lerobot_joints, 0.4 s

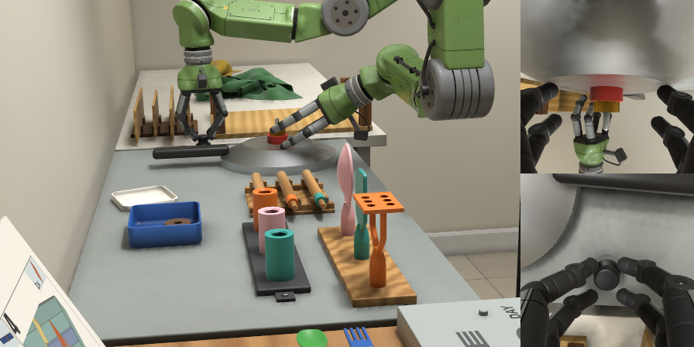R joints -12 27 19 52 139 121 126, 595 -86 846, 0 0 -100, 91 42 0, 18, tips 18 -16 147, 18 18 146, -18 17 146, -18 -18 146. L joints -67 -19 0 114 102 81 137, 387 -34 867, 86 -8 -51, 9 100 0, 98, tips 19 57 147, 18 -57 147, -18 -57 147, -18 57 147. Torso joints 749. Base. Camera -9 1637 1236, 26 -93 -26, -97 -26 -4
{"right_j1.pos": -12.0, "right_j2.pos": 26.7, "right_j3.pos": 18.8, "right_j4.pos": 52.0, "right_j5.pos": 138.9, "right_j6.pos": 120.9, "right_j7.pos": 125.7, "right_grip.pos": 14, "right_thumb_x.pos": 18.4, "right_thumb_y.pos": -15.9, "right_thumb_z.pos": 146.7, "right_index_x.pos": 18.4, "right_index_y.pos": 17.8, "right_index_z.pos": 146.3, "right_middle_x.pos": -18.4, "right_middle_y.pos": 17.0, "right_middle_z.pos": 146.5, "right_ring_x.pos": -18.4, "right_ring_y.pos": -18.2, "right_ring_z.pos": 146.2, "left_j1.pos": -66.7, "left_j2.pos": -18.7, "left_j3.pos": -0.5, "left_j4.pos": 113.8, "left_j5.pos": 102.3, "left_j6.pos": 81.0, "left_j7.pos": 137.4, "left_grip.pos": 78, "left_thumb_x.pos": 18.7, "left_thumb_y.pos": 57.2, "left_thumb_z.pos": 146.8, "left_index_x.pos": 18.4, "left_index_y.pos": -56.8, "left_index_z.pos": 146.6, "left_middle_x.pos": -18.4, "left_middle_y.pos": -57.0, "left_middle_z.pos": 147.0, "left_ring_x.pos": -18.4, "left_ring_y.pos": 56.7, "left_ring_z.pos": 146.9, "t1.pos": 748.8, "forward.pos": 0.0, "left.pos": 0.0, "turn_left.pos": 0.0}

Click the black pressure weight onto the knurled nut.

{"right_j1.pos": -12.0, "right_j2.pos": 27.3, "right_j3.pos": 17.2, "right_j4.pos": 51.4, "right_j5.pos": 140.5, "right_j6.pos": 118.3, "right_j7.pos": 127.2, "right_grip.pos": 3, "right_thumb_x.pos": 18.4, "right_thumb_y.pos": -7.6, "right_thumb_z.pos": 146.7, "right_index_x.pos": 18.4, "right_index_y.pos": 11.5, "right_index_z.pos": 146.3, "right_middle_x.pos": -18.4, "right_middle_y.pos": 9.1, "right_middle_z.pos": 146.6, "right_ring_x.pos": -18.4, "right_ring_y.pos": -11.9, "right_ring_z.pos": 146.2, "left_j1.pos": -66.0, "left_j2.pos": -18.3, "left_j3.pos": -1.2, "left_j4.pos": 112.3, "left_j5.pos": 103.5, "left_j6.pos": 80.1, "left_j7.pos": 138.4, "left_grip.pos": 75, "left_thumb_x.pos": 23.3, "left_thumb_y.pos": 53.0, "left_thumb_z.pos": 147.4, "left_index_x.pos": 18.4, "left_index_y.pos": -57.1, "left_index_z.pos": 147.5, "left_middle_x.pos": -18.4, "left_middle_y.pos": -56.8, "left_middle_z.pos": 146.9, "left_ring_x.pos": -18.4, "left_ring_y.pos": 56.7, "left_ring_z.pos": 146.8, "t1.pos": 747.7, "forward.pos": 0.0, "left.pos": 0.0, "turn_left.pos": 0.0}
